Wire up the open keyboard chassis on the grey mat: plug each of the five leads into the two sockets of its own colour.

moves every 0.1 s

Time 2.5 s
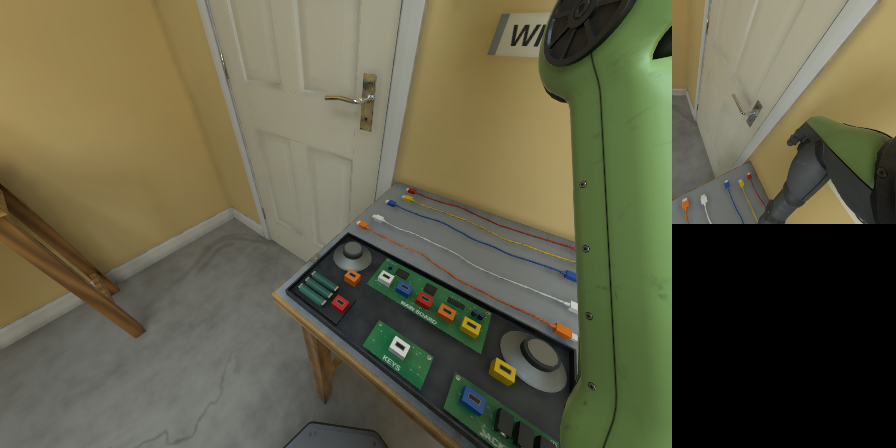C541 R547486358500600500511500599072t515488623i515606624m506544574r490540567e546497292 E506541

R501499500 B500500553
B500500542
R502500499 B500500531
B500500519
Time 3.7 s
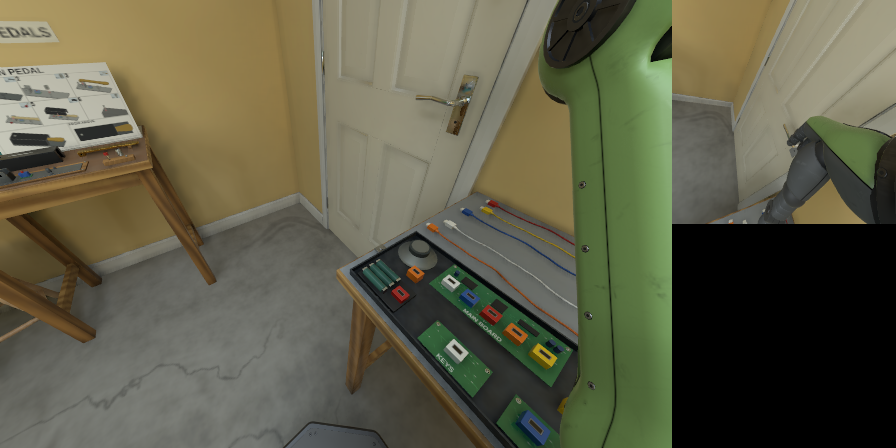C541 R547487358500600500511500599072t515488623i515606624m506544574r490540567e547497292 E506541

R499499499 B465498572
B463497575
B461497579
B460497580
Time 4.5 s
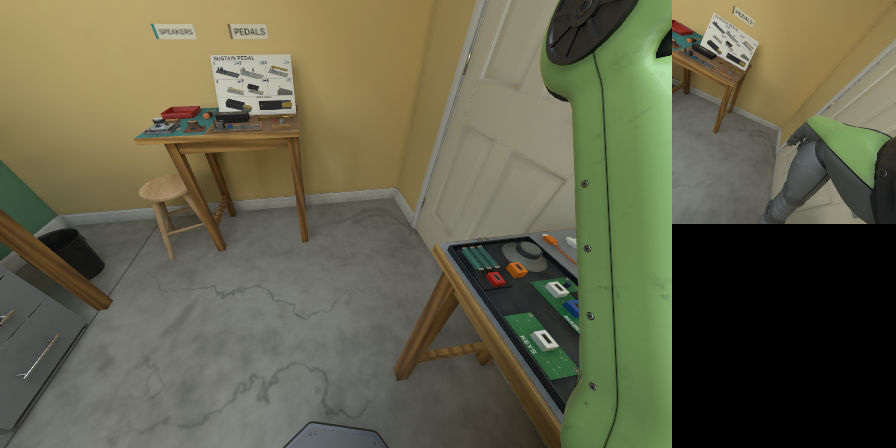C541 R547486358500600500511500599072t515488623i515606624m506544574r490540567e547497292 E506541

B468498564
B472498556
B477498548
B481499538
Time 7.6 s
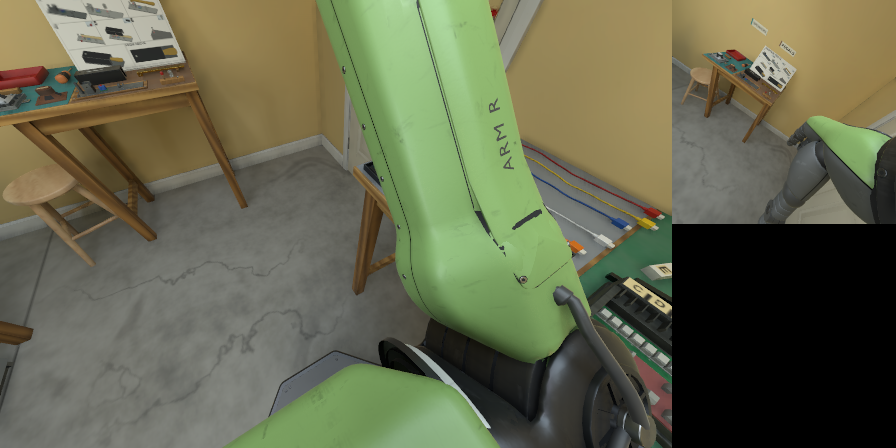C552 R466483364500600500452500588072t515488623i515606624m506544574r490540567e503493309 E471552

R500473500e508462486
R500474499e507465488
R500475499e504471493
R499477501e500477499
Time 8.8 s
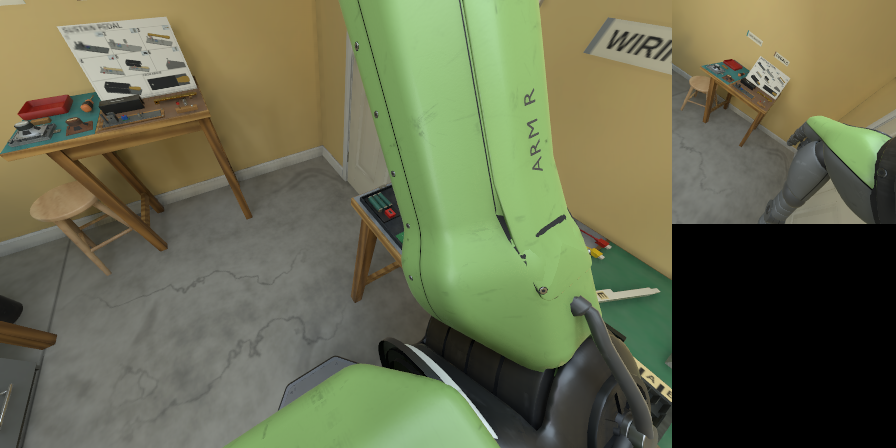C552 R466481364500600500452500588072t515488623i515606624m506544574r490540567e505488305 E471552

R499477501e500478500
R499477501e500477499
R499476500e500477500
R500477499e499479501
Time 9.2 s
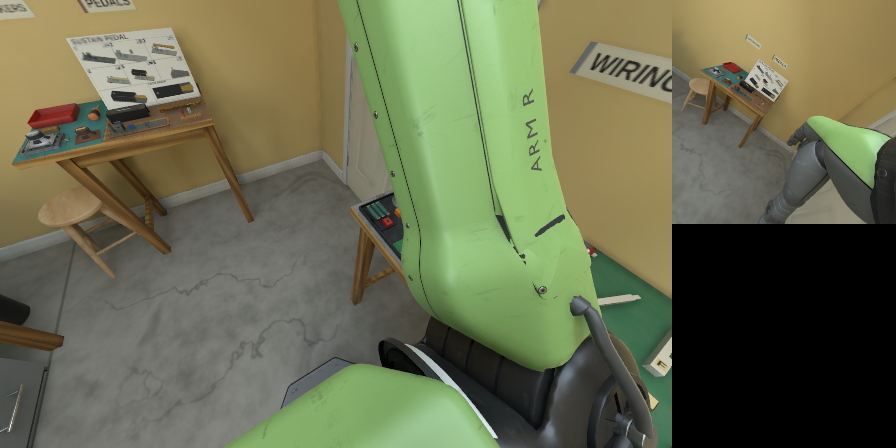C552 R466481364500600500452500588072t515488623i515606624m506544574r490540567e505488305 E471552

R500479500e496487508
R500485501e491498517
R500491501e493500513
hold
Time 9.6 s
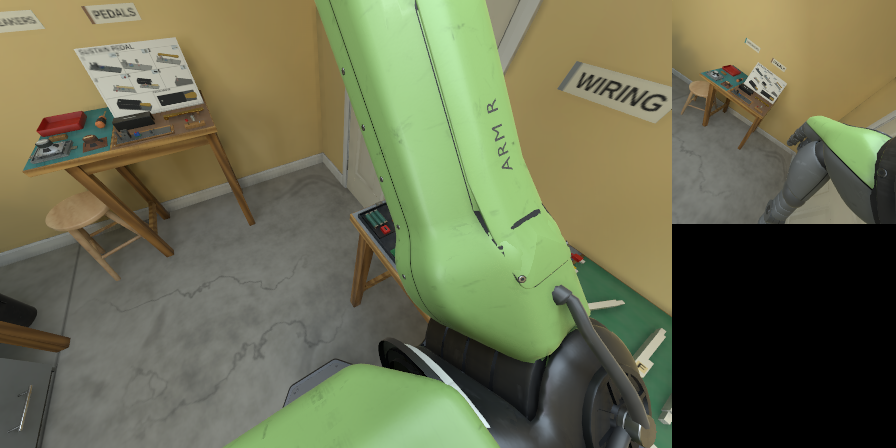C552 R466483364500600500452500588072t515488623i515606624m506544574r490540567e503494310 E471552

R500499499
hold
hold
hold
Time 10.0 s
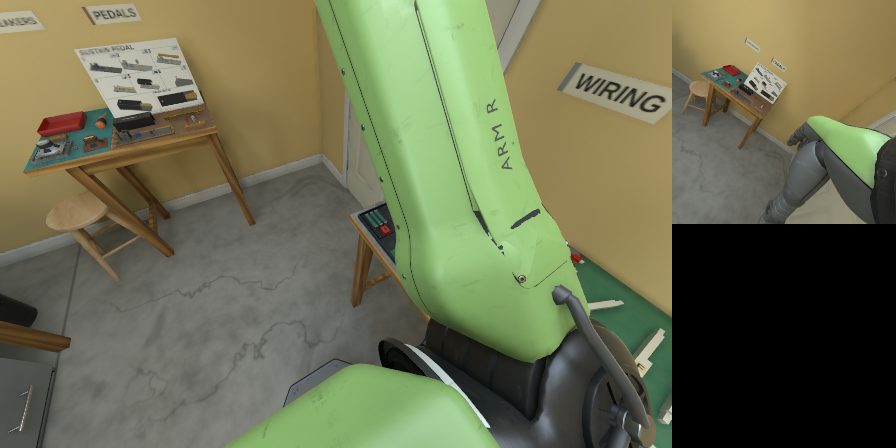C552 R466483364500600500452500588072t515488623i515606624m506544574r490540567e503493310 E471552

hold
R500497500e500497500
R500493499e500493500
R500487499e500488500
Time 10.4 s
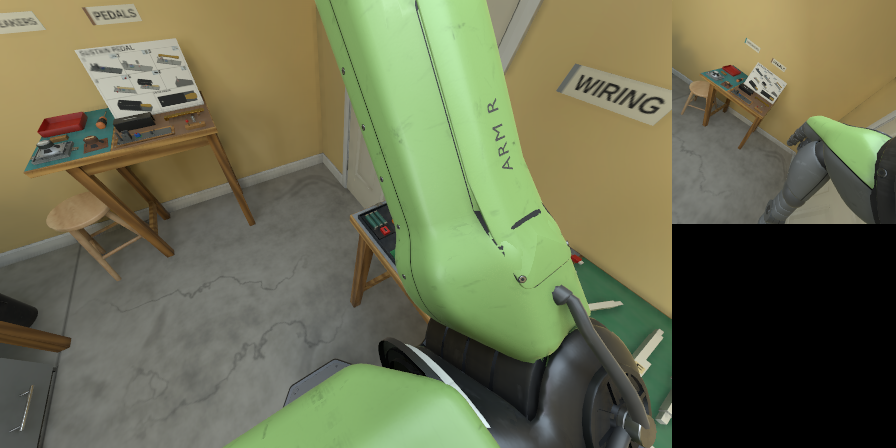C552 R466483364500600500452500588072t515488623i515606624m506544574r490540567e503493309 E471552

R500482500e500482500
R500477500e502474497
R500474500e507464487
R500474500e507464487
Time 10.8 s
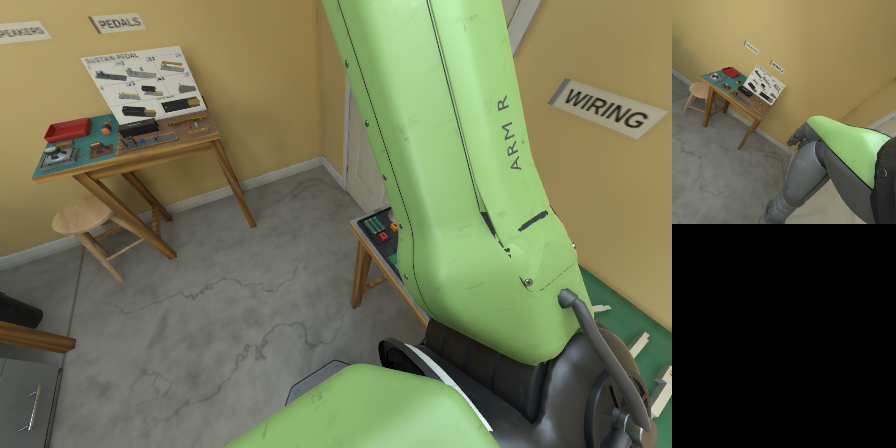C552 R466482364500600500452500588072t515488623i515606624m506544574r490540567e504490307 E471552

R500475499e503471494
R499475500e501475497
R499477502e500477500
R500476501e501475498
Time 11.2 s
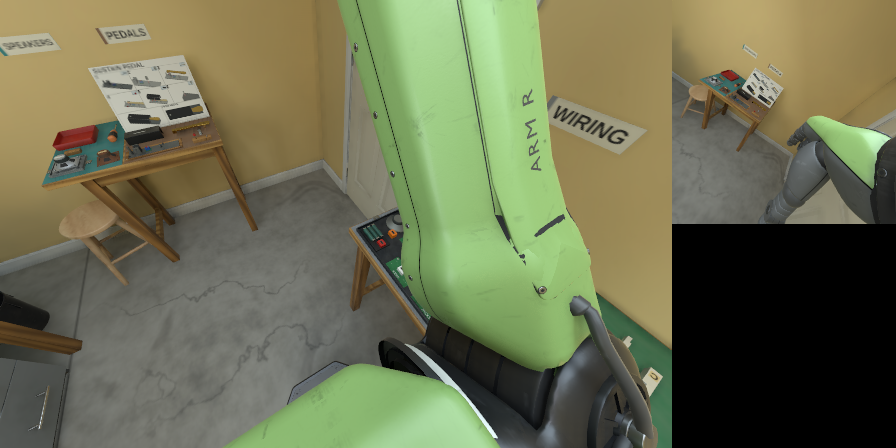C552 R466481364500600500452500588072t515488623i515606624m506544574r490540567e505488305 E471552

R500476500e501476498
R500476499e500478500
R499477500e499480502
R499476501e500477499
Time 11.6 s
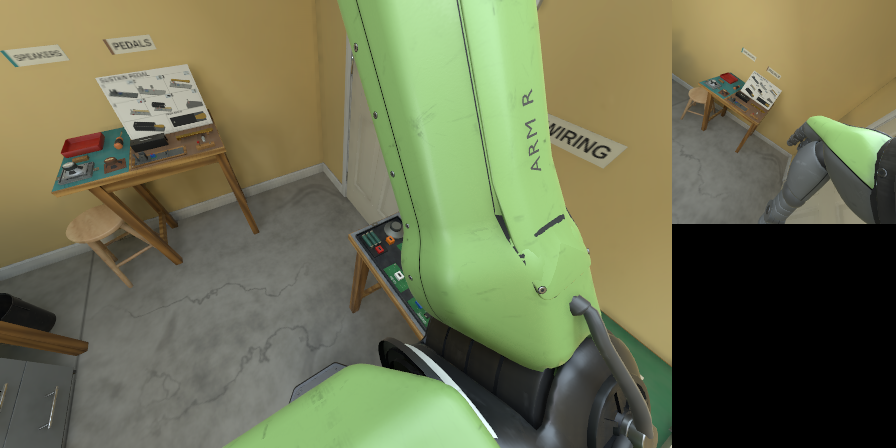C552 R466481364500600500452500588072t515488623i515606624m506544574r490540567e505488305 E471552

R500477500e500478500
R500476499e500477499
R500477500e500478500
R500477500e500477500
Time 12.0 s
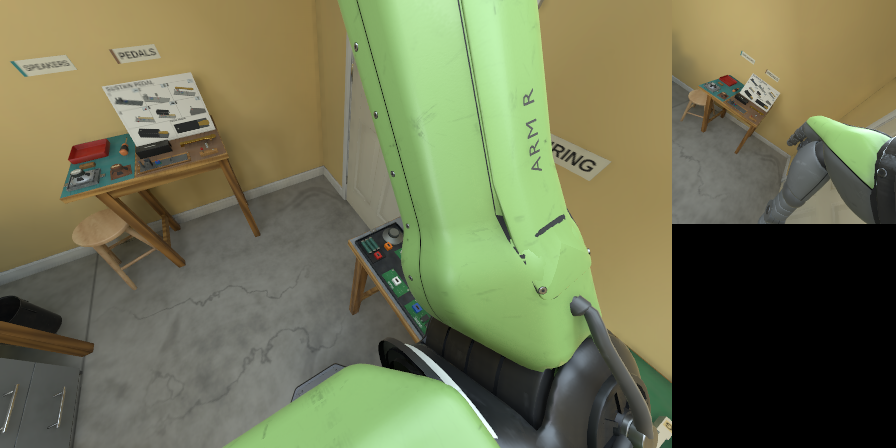C552 R466481364500600500452500588072t515488623i515606624m506544574r490540567e505488305 E471552

R500476501e501477499
R500477500e500478500
R500479500e497485506
R499484500e491497516
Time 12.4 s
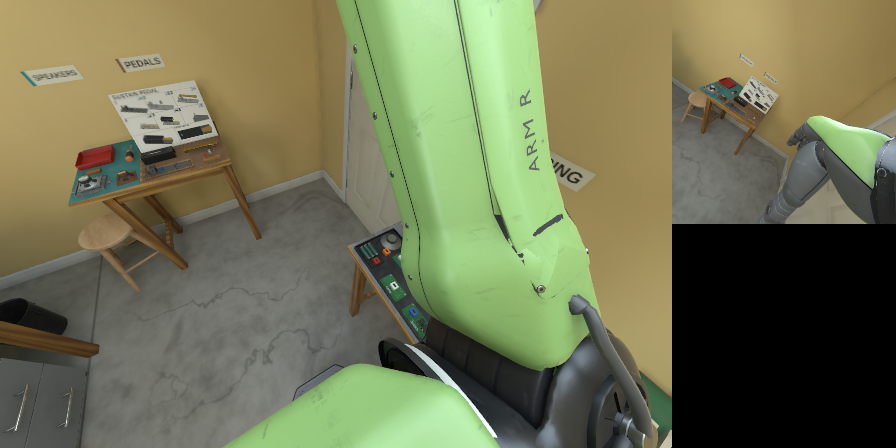C552 R466481364500600500452500588072t515488623i515606624m506544574r490540567e505489306 E471552

R499490500e492501514
R499496501e497500506
hold
hold
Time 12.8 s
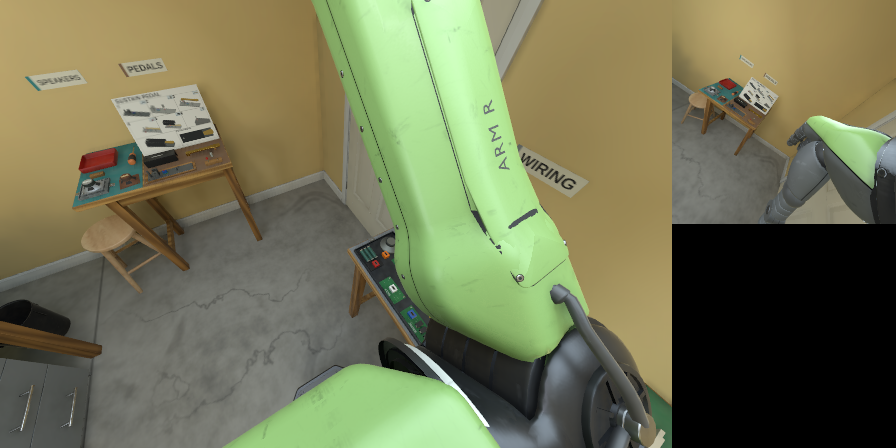C552 R466483364500600500452500588072t515488623i515606624m506544574r490540567e503494310 E471552

hold
hold
hold
hold
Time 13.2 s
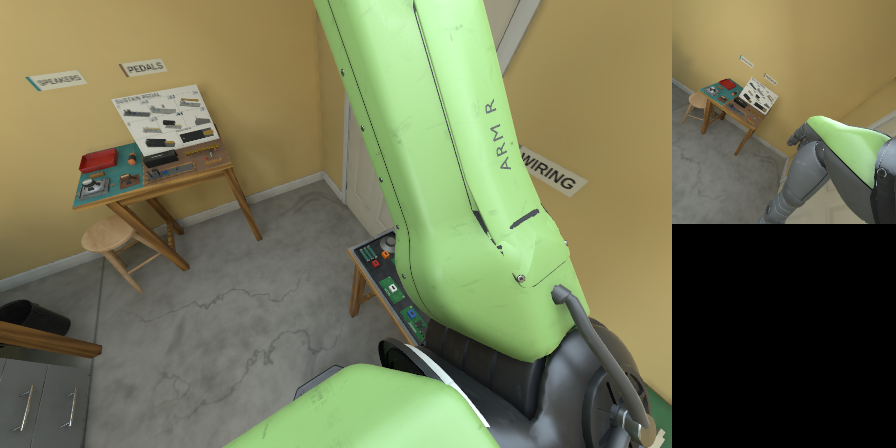C552 R466483364500600500452500588072t515488623i515606624m506544574r490540567e503493310 E471552

R500499501500501501500
R501497501500502502500
R502496501501503503500
R503495502501505505500
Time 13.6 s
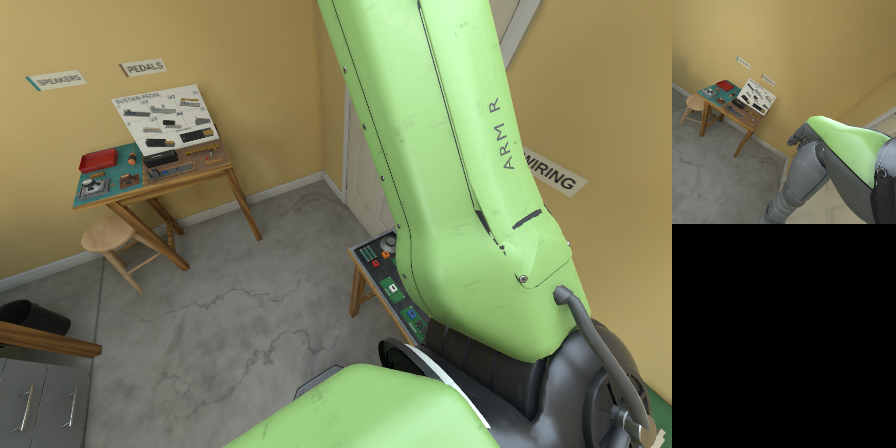C552 R466482365497600501455498589072t515488623i515606624m506544574r490540567e503493310 E471552

R503494505501506506500
R504492506501507507500
R506491505501508509500
R507490505501509510500
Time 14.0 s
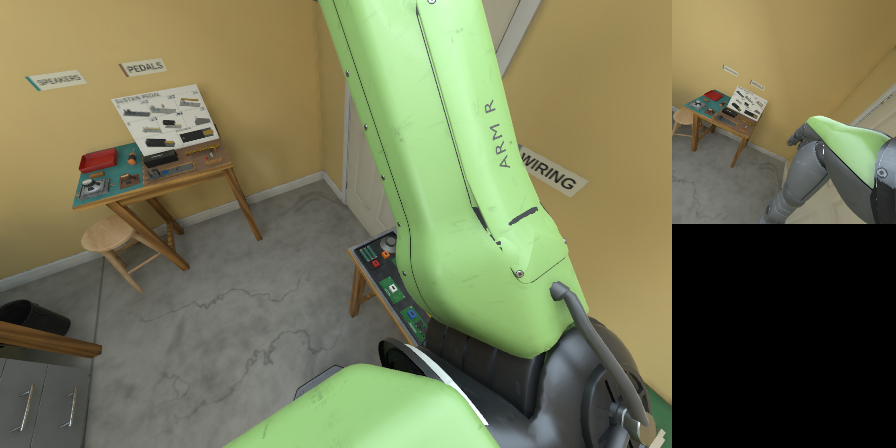C552 R467479367487599503465492593072t515488623i515606624m506544574r490540567e504495312 E471552

R508489507501510511500
R509487508502511513500
R510486508502512515500
R511485508502513516500
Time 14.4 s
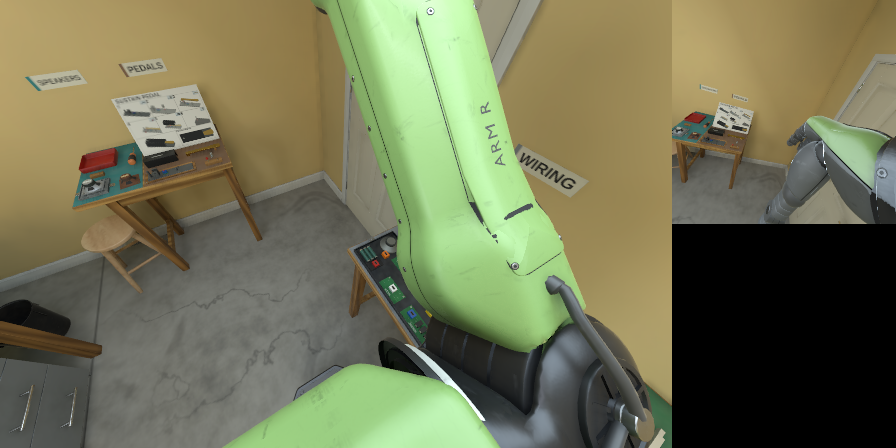C552 R471473370469595509482485597072t515488623i515606624m506544574r490540567e506497315 E471552

R513484508502513517500
R514482507502514519500
R515482508503514520500
R516482508503514521500
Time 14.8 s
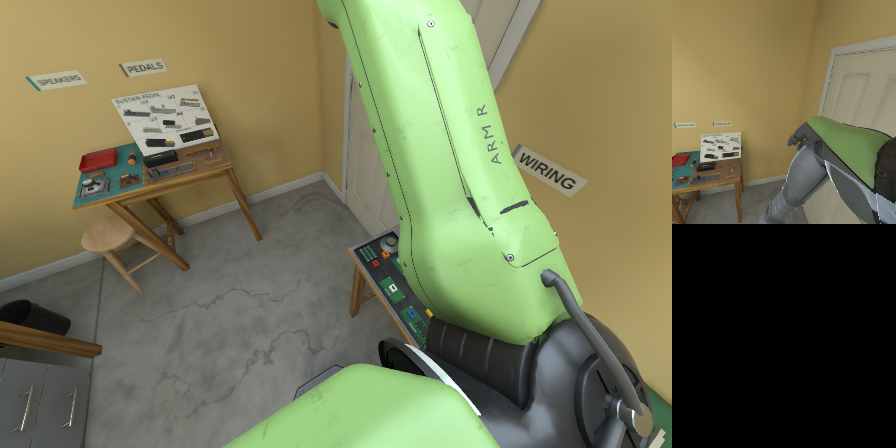C552 R475465374448583521507480598072t515488623i515606624m506544574r490540567e508500319 E471552

R515482508504514523500
R514482509505513524500
R511482509507512525500
R508482508509511526500
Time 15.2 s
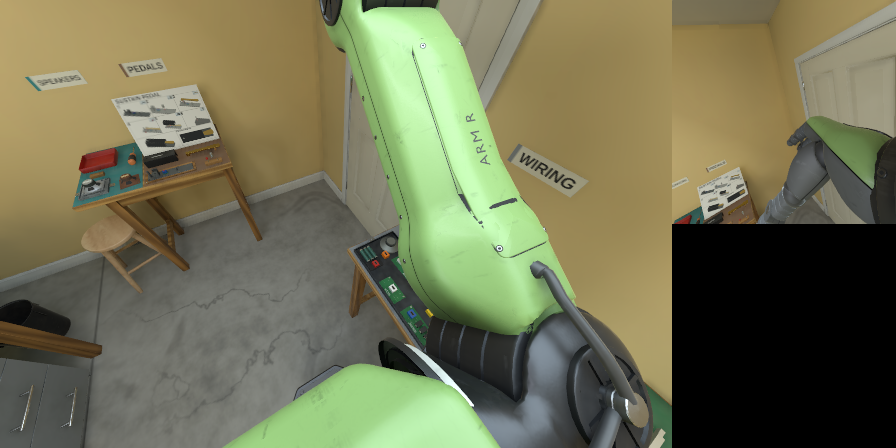C552 R481457379428558538533480592072t515488623i515606624m506544574r490540567e510507324 E471552

R504483507510509527500
R499484506512506527500
R495485503515504528500
R491487498517501528500
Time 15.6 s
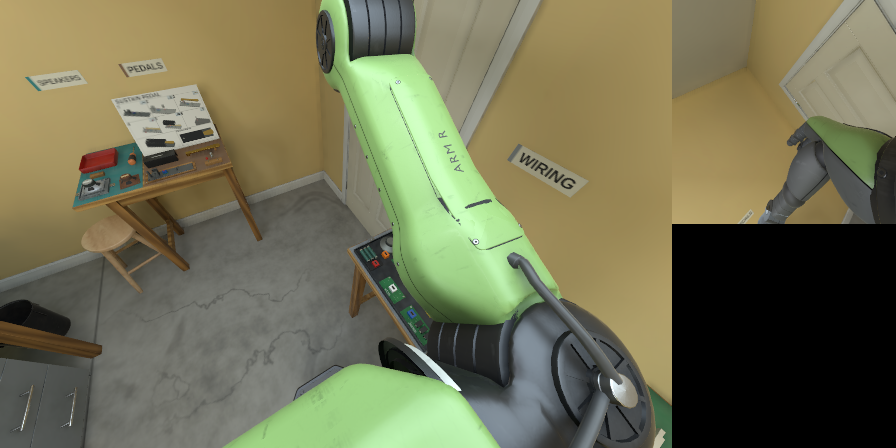C552 R481448381417518553550481585072t515488623i515606624m506544574r490540567e508519330 E471552

R489490492518497529500
R490493486519494529500
R494499480519492529500
R501506476518491528500
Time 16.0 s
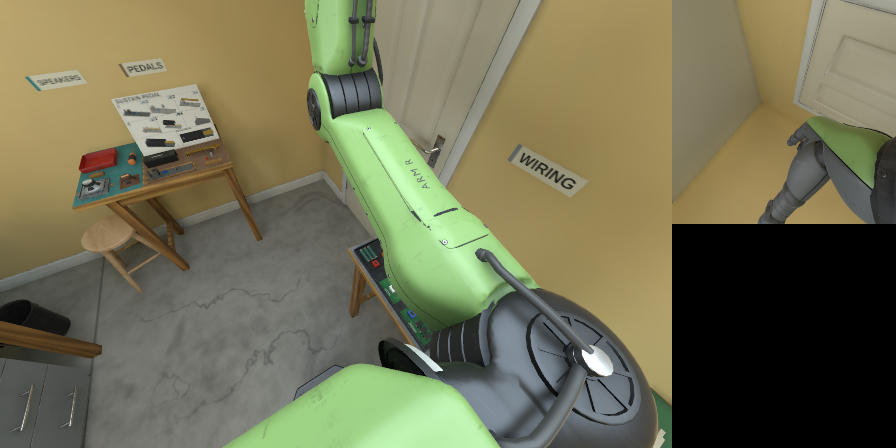C552 R477443376417468545552480583072t515488623i515606624m506544574r490540567e503539334 E471552

R510515477516491525500
R519525483514493520500
R527536494509497514500
R533546506504502508500
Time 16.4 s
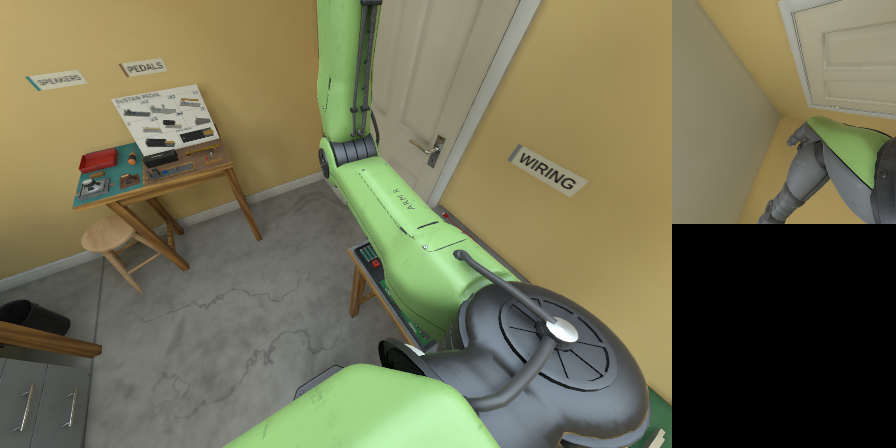C552 R485452368427437528550479584072t515488623i515606624m506544574r490540567e508562336 E471552

R537553516500506501500
R538553522496510495500
R537551522493513492500
R536548519493513490500
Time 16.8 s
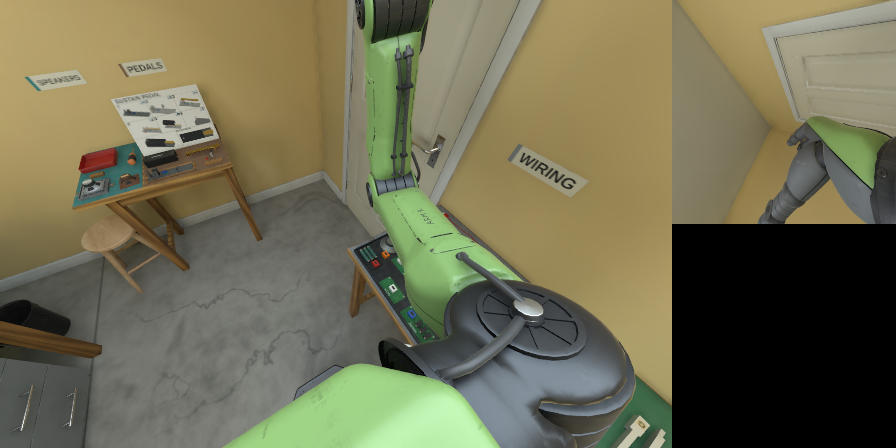C552 R501475376429442540560480578072t515488623i515606624m506544574r490540567e533581335 E471552

R533545514493513489500
R531542510493513488500
R527539505494512487500
R524537502494511486500
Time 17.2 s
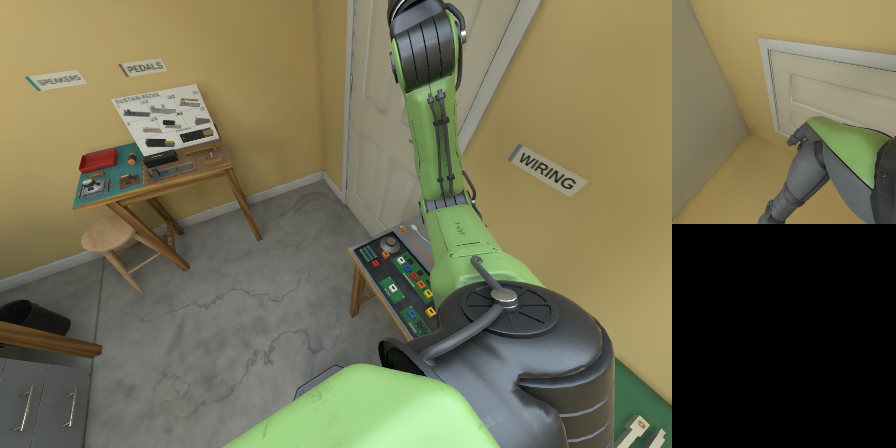C552 R514494381429459558569476568072t515488623i515606624m506544574r490540567e561587329 E471552

R521538500493511486500
R518543499490510487500
R518554499485511491500
R520566499479512497500
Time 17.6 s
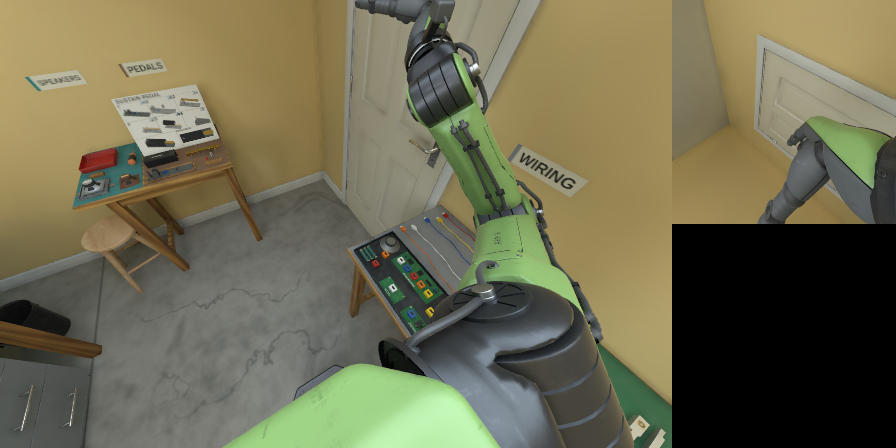C552 R523513382434482573575473561072t515488623i515606624m506544574r490540567e585583317 E471552

R522573498476514504500
R525577496475517507500
R527581494474519507500
R530585490473520503500
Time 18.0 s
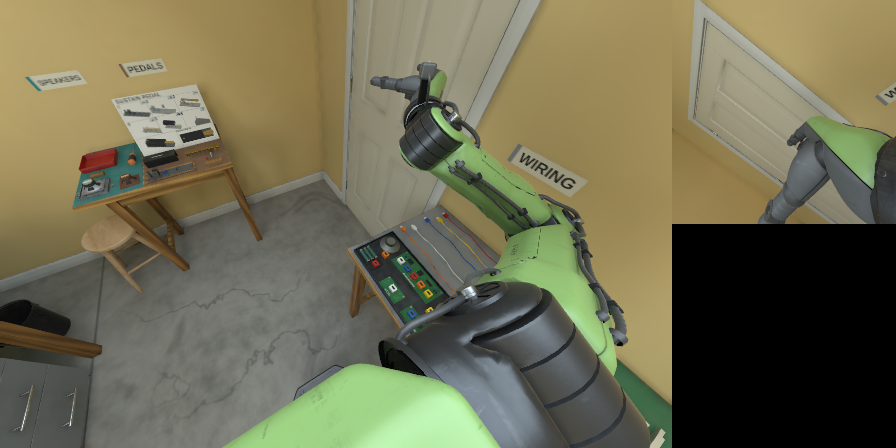C552 R535546381454506588589499546072t515488623i515606624m506544574r490540567e594583309 E471552

R532588485472520497500
R532584483472517490500
R531578483473512484500
R529572483473507479500
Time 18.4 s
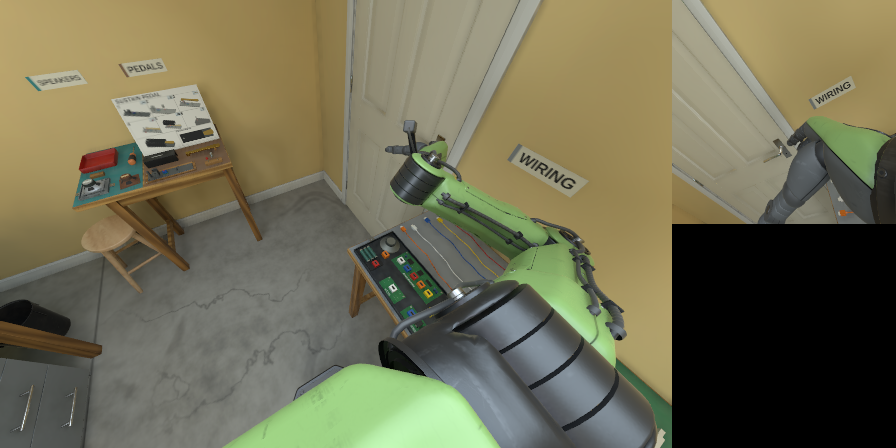C552 R550583374479545587597501523072t515488623i515606624m506544574r490540567e597589300 E471552

R529567482473503477500
R529563480473501477500
R530557478473499477500
R531553475473498478500
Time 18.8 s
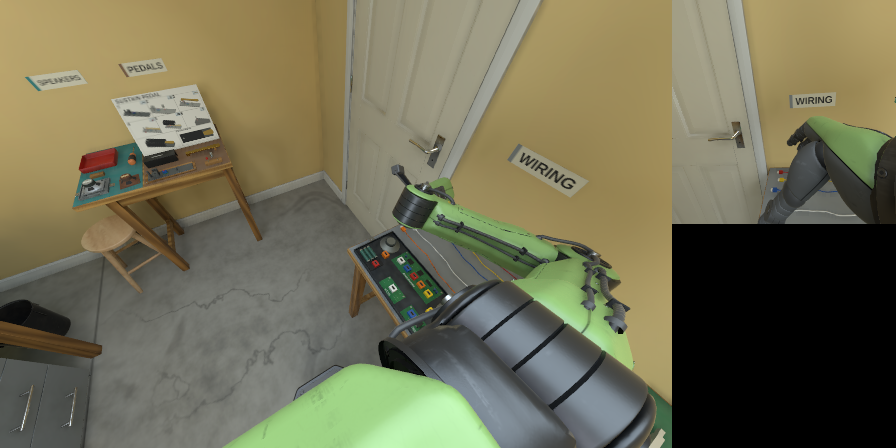C552 R564611364502578563594477525072t515488623i515606624m506544574r490540567e602590292 E471552

R532549473474498479500
R533544470475498480500
R533539469476498482500
R532534468476497483500
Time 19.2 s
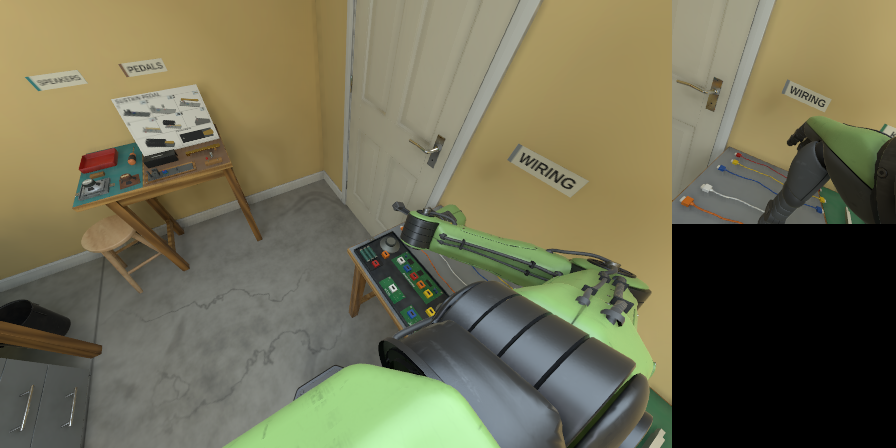C552 R579631351526591531584463540072t515488623i515606624m506544574r490540567e606588285 E471552

R532530468477497484500
R531525468478498485500
R530522468479498486500
R529518469480498487500
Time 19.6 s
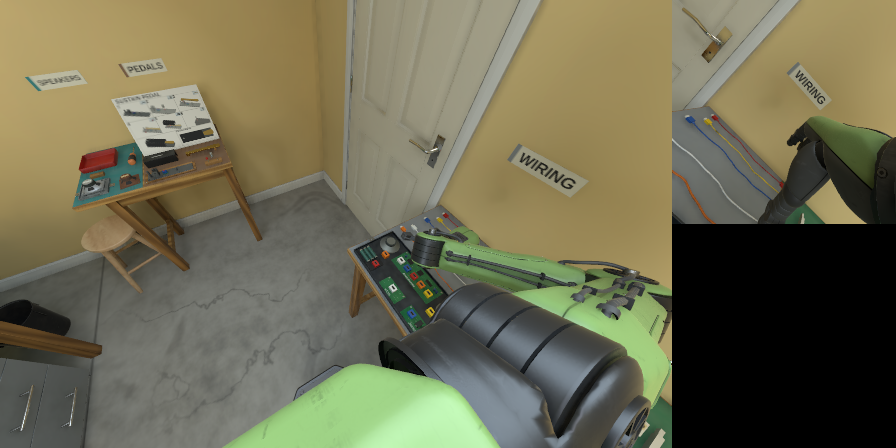C552 R593643336546589503573460556072t515488623i515606624m506544574r490540567e609586279 E471552

R528515470481498487500
R526512472482499489500
R524509474483499490500
R522507476485499491500
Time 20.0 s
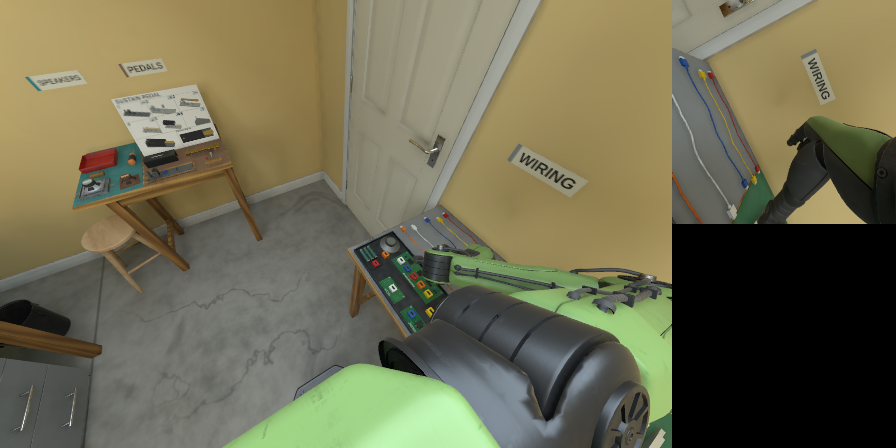C552 R606648323560577481565465568072t515488623i515606624m506544574r490540567e612583275 E471552

R520505478486499492500
R518504480487499493500
R516503482489499494500
R514502484491499494500
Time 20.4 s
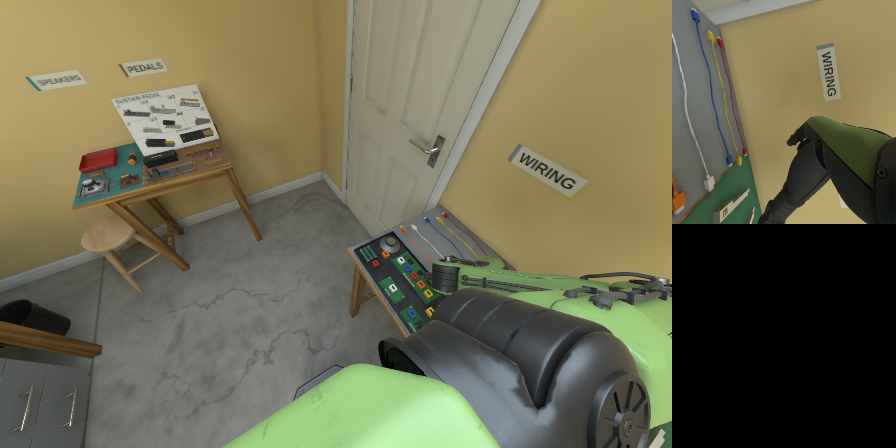C552 R614649314569566469560472575072t515488623i515606624m506544574r490540567e613581273 E471552

R511501487492499495500
R509500489494500496500
R507500492495500497500
R505500494496500498500
